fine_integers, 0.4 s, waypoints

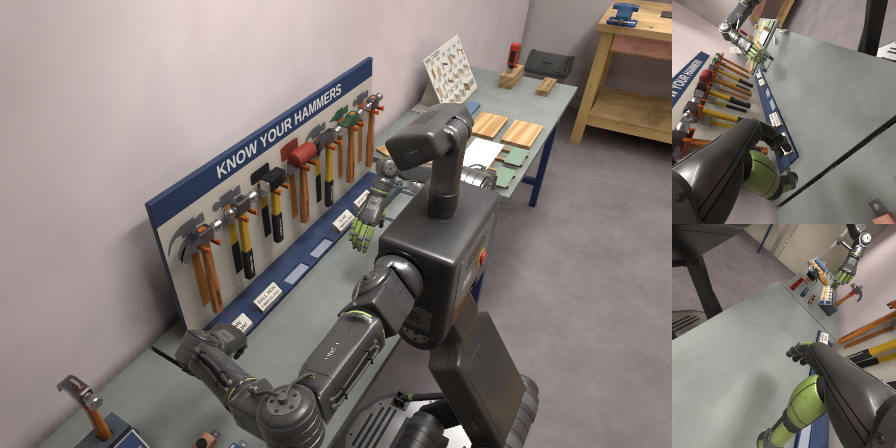R 312 -242 149, 6 0 -100, -6 100 0, 96, tips 16 -18 119, 21 112 120, 4 113 122, -13 113 118, -28 110 98. L 358 371 200, 34 0 -94, 0 100 0, 29, tips 15 -25 124, 24 -69 125, 6 -69 125, -9 -40 66, -21 -39 59. Base. Camera -265 850 1186, 43 -66 -62, -85 -53 -2
31216,-24157,14941,-910,30776,15,9600,1559,-1830,11920,2105,11197,12026,403,11293,12172,-1255,11344,11792,-2811,11030,9782,35755,37096,19992,61,27952,-14,2948,1499,-2461,12423,2368,-6915,12495,639,-6903,12534,-950,-4010,6605,-2098,-3878,5933,0,0,0

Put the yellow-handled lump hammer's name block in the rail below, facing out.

26377,-31793,15563,-902,30621,74,9600,1477,-1877,11949,2107,11200,12023,426,11262,12240,-1255,11399,11776,-2804,11034,9778,35721,37089,20015,60,27956,-5,2935,1512,-2404,12422,2365,-6920,12493,637,-6951,12533,-950,-4003,6604,-2124,-3886,5942,5,1,2
